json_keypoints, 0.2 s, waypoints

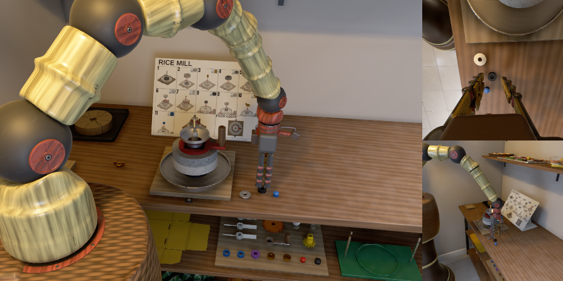R 480 -505 58, 0 1 -100, 98 -21 0, 44. Base. Camera -502 -225 840, 84 -9 -54, -11 -99 1
{"arm": {"points": [480.6, -505.1, 178.4, 448.7, -497.6, 58.5, 511.6, -511.4, 58.2]}, "base": [0.0, 0.0, 0.000]}

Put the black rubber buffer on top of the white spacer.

{"arm": {"points": [480.3, -506.9, 146.4, 448.6, -499.4, 26.5, 511.3, -513.6, 26.2]}, "base": [0.6, 0.4, 0.000]}
